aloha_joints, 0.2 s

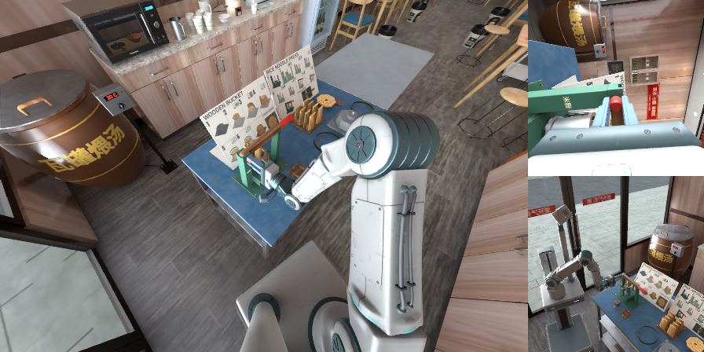R joints -55 46 15 128 -37 -78 -94, 146 567 985, -23 97 0, 1 0 100, 20. Torso joints 537. Base. Head 56 59. Camera -38 207 1533, 29 43 -85, 83 -56 0
[-0.968, 0.805, 0.258, 2.237, -0.653, -1.364, -1.637, 0.19, 0.537, 0.000, 0.000, 0.000, 0.973, 1.024]

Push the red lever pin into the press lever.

[-0.976, 0.810, 0.262, 2.220, -0.643, -1.352, -1.635, 0.00, 0.537, 0.000, 0.000, 0.000, 0.973, 1.023]
